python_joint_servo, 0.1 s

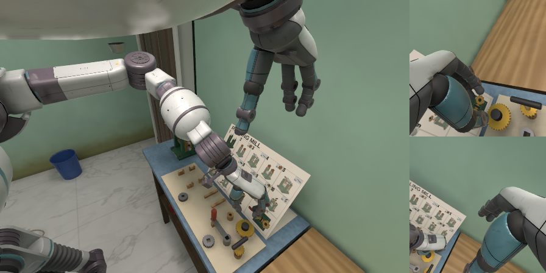R joints 14 120 20 118 -79 60 -140, 578 -380 567, 0 0 -100, 100 0 0, 119, tips 21 -14 152, 30 130 154, 6 130 155. L joints 109 2 -111 91 57 -44 62, 638 -324 167, 3 -4 -100, -69 73 -4, 34, tips 22 -31 154, 33 -85 155, 9 -85 154. Torso joints 528. Camera 311 -566 721, 46 70 -56, 83 -55 -1
right.servo_j([0.240, 2.088, 0.348, 2.055, -1.374, 1.050, -2.449])
right.gripper.move(0.119)
right.move_thumb(0.021, -0.014, 0.152)
right.move_index(0.030, 0.130, 0.154)
right.move_middle(0.006, 0.130, 0.155)
left.servo_j([1.903, 0.035, -1.929, 1.586, 0.986, -0.763, 1.089])
left.gripper.move(0.034)
left.move_thumb(0.022, -0.031, 0.154)
left.move_index(0.033, -0.085, 0.155)
left.move_middle(0.009, -0.085, 0.154)
torso.move(0.528)

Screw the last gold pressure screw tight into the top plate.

left.servo_j([1.900, 0.034, -1.930, 1.584, 0.981, -0.763, 1.091])
